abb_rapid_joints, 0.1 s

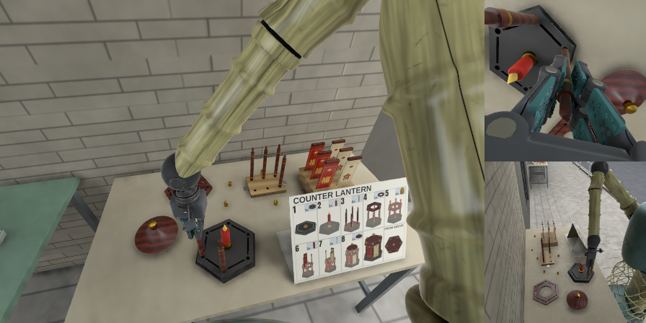R joints 136 -1 46 123 -55 -37 93, 492 114 203, 0 0 -100, 11 99 0, 11. Torso joints 682. Base. Head -3 40. Camera 135 -4 759, 76 -4 -65, -5 -100 0
MoveAbsJ [136.2,-0.8,46.4,123.5,-55.4,-36.6,93.4], vmax, fine, tool0;
g_MoveTo 10.5;
Set_torso [681.7];
Set_base [0.0,0.0,0.0];
Set_head [-3.0,40.3];

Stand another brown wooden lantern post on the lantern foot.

MoveAbsJ [136.3,-0.9,46.2,123.5,-55.7,-36.2,93.6], vmax, fine, tool0;
g_MoveTo 0.0;
Set_base [0.2,0.0,0.0];
